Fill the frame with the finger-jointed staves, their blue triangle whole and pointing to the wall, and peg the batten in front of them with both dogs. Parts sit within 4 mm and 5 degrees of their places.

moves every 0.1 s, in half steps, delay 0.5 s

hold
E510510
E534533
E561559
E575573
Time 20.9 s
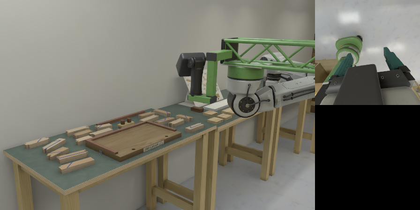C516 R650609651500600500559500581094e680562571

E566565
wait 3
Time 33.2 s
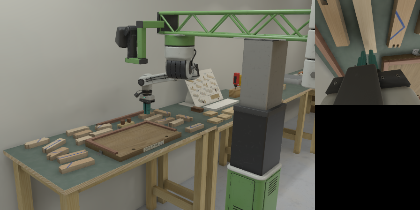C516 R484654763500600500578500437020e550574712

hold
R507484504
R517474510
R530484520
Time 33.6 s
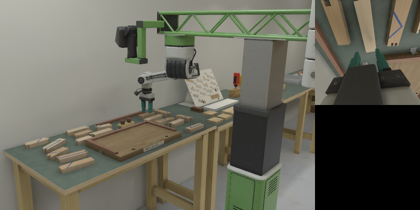C516 R484653763500600500578500437055e550574712

R535506523499498502500
R526518515
R512520507500500500500
R503514502
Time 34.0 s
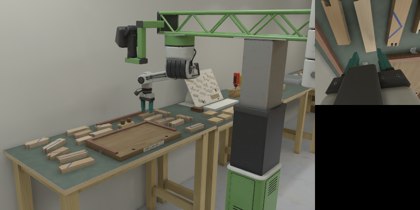C516 R485651764500600500578500437056e552572712

hold
hold
hold
R500522500e492506502
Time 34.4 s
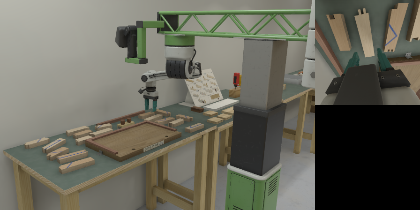C516 R491652768499600500579500438056e553574711

R500546500
R498558499
R500556500
R500548500
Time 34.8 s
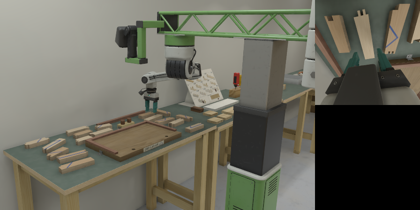C516 R491654768500600500578500438056e553575711

R500536500
R501520498
hold
hold
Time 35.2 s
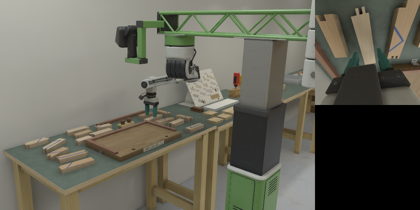C516 R491664768500600499578500438056e550580711

R500498500500500500460
R500498500500500500460
R500498500500500500460
hold
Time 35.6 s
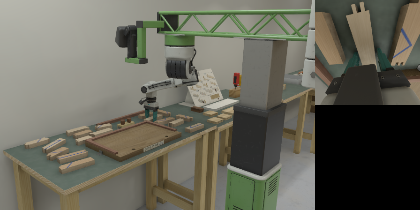C516 R491670768500600500578500438056e549584710

R500500500500500500460
R500500500500500500490
R500500500500500500490
R500500500500500500490
hold
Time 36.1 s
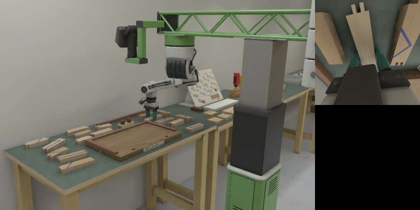C516 R491669768500600500578500438041e549583710

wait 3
R500478500e504482505
R500456500e513466505
R499432497
R498422492
R498434480500492500500
R495456469500482500500
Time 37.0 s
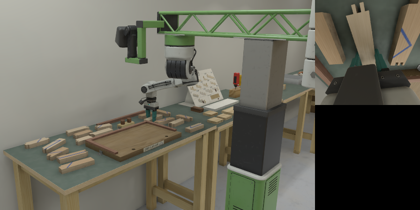C516 R491668768500600500578500438041e549582710

R493474461500460500500e519478500
R492482455500438500500e520476498
R493490454500428500500
R492492458500426500500
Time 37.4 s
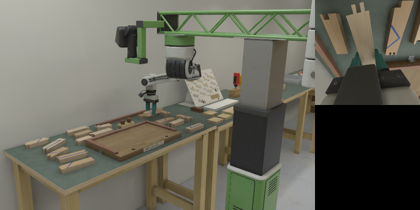C516 R491654766500600500580500440041e554574711

R491496460498426499500
R493498461500426500500e507486500
R494498464500426500500e507482500
R493498465500426500500e504486500
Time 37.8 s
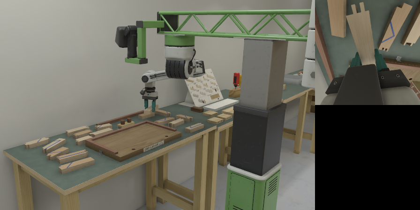C516 R489650757500600500597500476041e559570710

R493500465500426500500e504486500
R494498466500426500500
R494498466500424500500
R493498465500424500500
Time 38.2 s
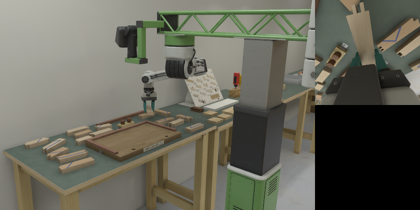C516 R488649748500600500595500530041e561568710

R493498465500426500500e499486502
R494498466500426500500e499484502
R494500466500426500500e499484502
R493500465500426500500e499484502
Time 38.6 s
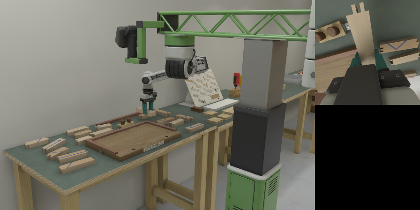C516 R486649741500600500565500576041e562565710

R492500463500426500500e499484502
R493500461499424502500e496486502
R492502458499424502500e496486502
R491504457500428500500
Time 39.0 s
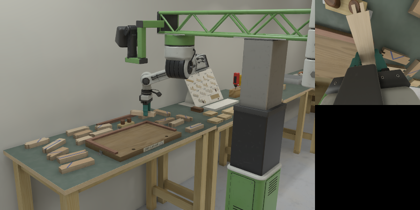C516 R485649734500600500515500599041e562562710

R491510457500434500500
R493518461500444500500
R497522475500466500500
R499518490500486500500
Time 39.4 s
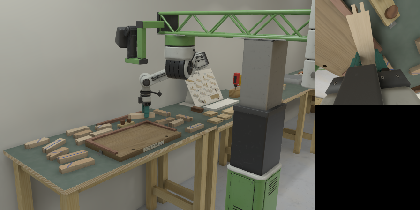C516 R483650726500600500459500591041e561559710

R499510497
hold
hold
R500500500
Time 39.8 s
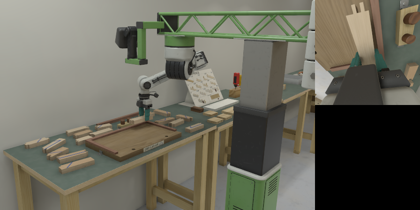C516 R482653718501600500427500569041e560560711

hold
hold
hold
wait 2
R502500501
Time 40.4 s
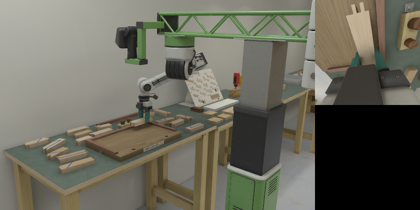C516 R481655718500600500426500567041e559561711

R505504503
R506506506
R506506506
R503508502
R502510501
R502510501
R502508501
R500510500
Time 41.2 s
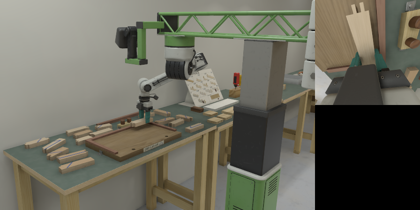C516 R482656719500600500426500567041e560562711

R500510500
R502510501
R502508501
R502508501
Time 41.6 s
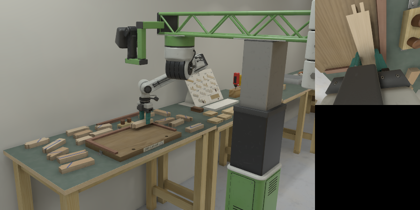C516 R483658719500600500426500568041e560563711

R500508500502500501510
R500504500502500501506e497496501
Re497494501
hold
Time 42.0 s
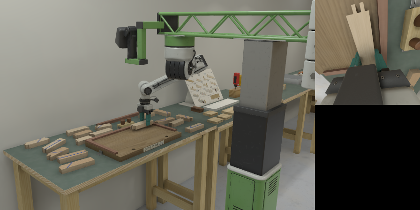C516 R483661719501600500426500568041e560565711

hold
hold
hold
hold
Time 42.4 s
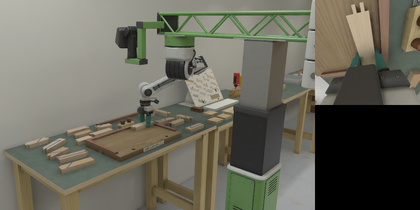C516 R483662719500600501426500568041e559565711

R500476500
R502454501
R508446510
R516454519498506499509
R520466528498530499500
R523480532500556500500
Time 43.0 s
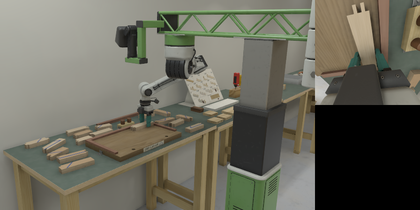C516 R483662719500600501426500568047e560564711

R525488532500570500500e522504490
R524492530500576500500e520506491
R522496529500580500500e517510491
R520498528500580500500e517510491
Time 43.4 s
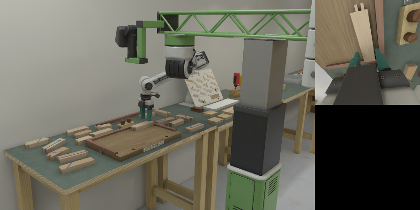C516 R485651722500600500429500571047e563557710

R521498527500580500500e514514492
R521500524500580500500e514514492
R518500525500580500500e514512492
R518498525500578500500
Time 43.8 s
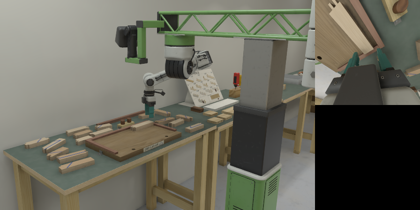C516 R490649729500600500475500597056e568559707

R519498523500578500500
R519500523500580500500
R518500525500580500500e509514493
R519500523500580500500e505510496
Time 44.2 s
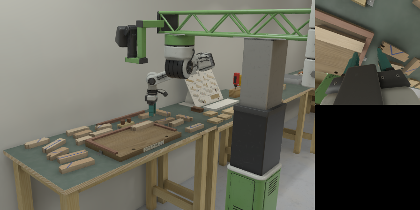C516 R495649734500600500533500594056e571562706

R519500523500580500500e505510496
R520500526500578500500e505510496
R520500526500578500500
R520500526500580500500
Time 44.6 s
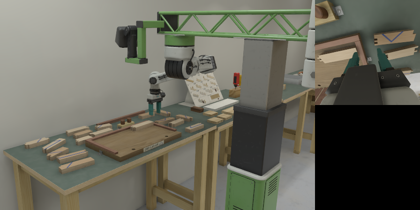C516 R499649740500600500580500560056e573565704

R520502528500580500500
R524504530500578500500e502514497
R525510532500576500500e502512497
R524512530500570500500
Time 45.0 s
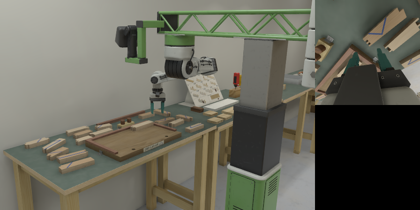C516 R503649745500600500600500505056e575568703

R517514522500546500500
R510516511501522498500
R502512504501508498500
hold
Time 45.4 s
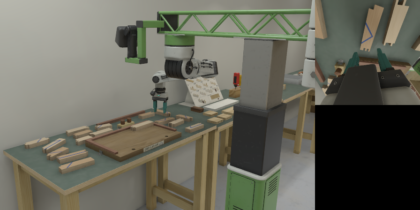C516 R508650751500600500586500449056e575571702

hold
hold
R500522500
R498546499500502500500
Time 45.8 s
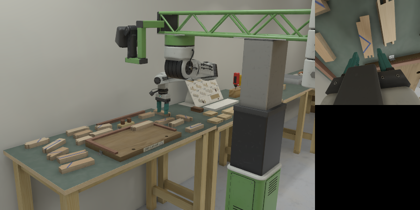C516 R511653755500600500567500426056e575574702

R498558499e490530497
R498556499e490526497
R498548499e489524498
R498536499
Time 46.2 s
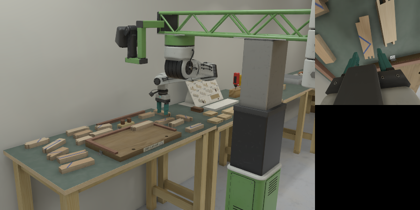C516 R511655755500600500567500425056e574575702

R500518500
hold
hold
R500498500500500500460
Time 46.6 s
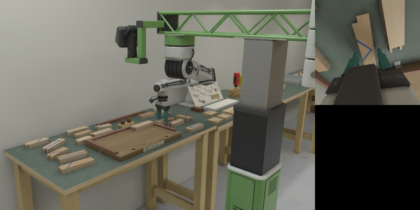C516 R510667755500600500566499425056e572582701

R500498500500500500460
R500498500500500500460
R500500500500500500460
R500500500500500500460
R500500500500500500490
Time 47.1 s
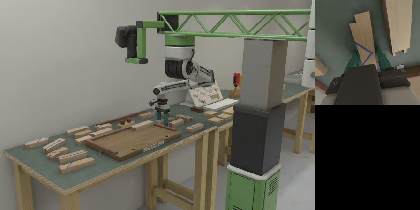C516 R510669755500600500566500425056e571583701

R500500500500500500490
R500500500500500500490
hold
hold
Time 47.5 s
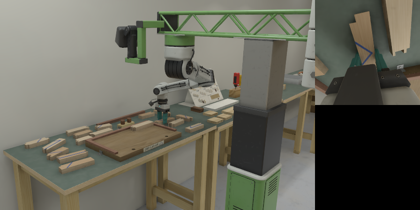C516 R510669755500600500566500425041e571583701

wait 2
R501476498
R501450498
R498428496
R490420489e514456504
R480432479500490500500e512458503
R472456465500474500500e504470505
R460476450499452502500e500482504
R452484441500432500500e493484508
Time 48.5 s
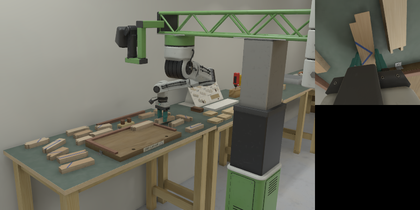C516 R510662755500600500566500425041e573579701

R450492440500424500500e487486511
R452496443500422500500e483484513
R455500447500420500500e480486514
R458500449500420500500e477488514
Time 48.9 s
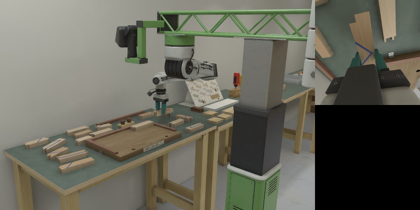C516 R505650749500600500575500434041e575572702

R462498451500422500500e478490513
R462498454500422500500e475484515
R462500454500422500500
R462500454500422500500
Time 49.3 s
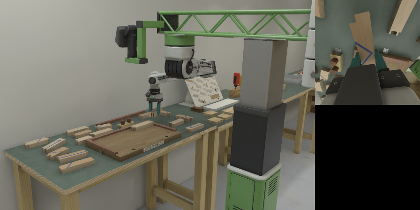C516 R495649737500600500599500485041e571569705

R462498454500420500500
R462498454500420500500e465482516
R462498454500422500500
R462498454500422500500
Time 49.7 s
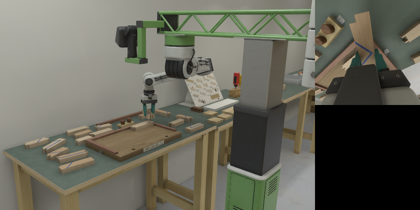C516 R486649726500600500590500543041e566566708

R462500454500422500500
R461498453500420500500e451486515
R458498449500420500500e444482516
R457500447499422502500e448486513
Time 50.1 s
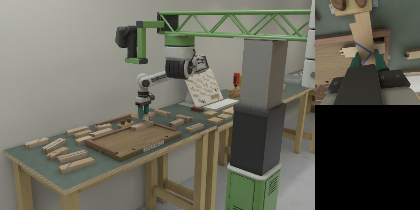C516 R478649717500600500551500586041e559563711

R454502444499422502500
R452504443500424500500
R454510444500432500500
R462518451500446500500
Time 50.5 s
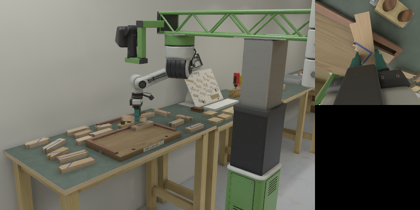C516 R470649707500600500494500600041e548560714

R476522469500470500500
R489520487500488500500
R499512497
R500504500
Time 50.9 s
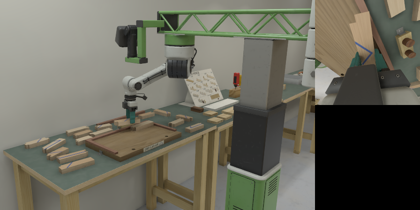C516 R460650695500600500441500581041e535560717

hold
hold
hold
hold
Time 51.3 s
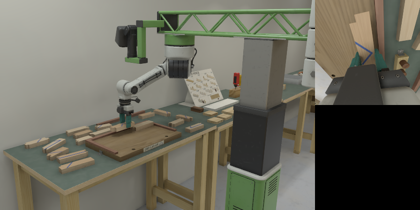C516 R455654689501600500426500567041e530563717

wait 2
R502500501
R504502505
R508502507
R508502507
R507502504
R503504502
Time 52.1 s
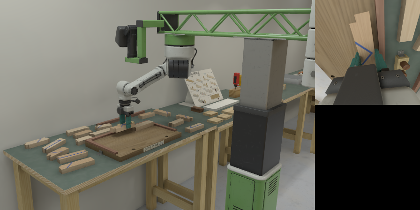C516 R455655689500600500426500567041e530563717

R502508501e502498501
R500510500
R500508500
R502506501
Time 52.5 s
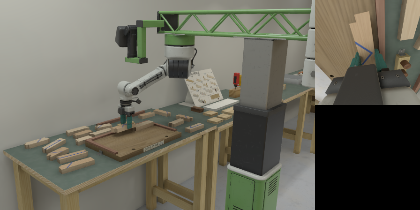C516 R457655691500600500426500568041e531563717

R502504504
R501502503
R500504500
R500508500
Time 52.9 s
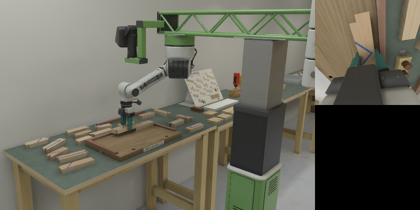C516 R457657691500600500426500567041e531564717

R500510500
R500510500
R500510500
R501510498
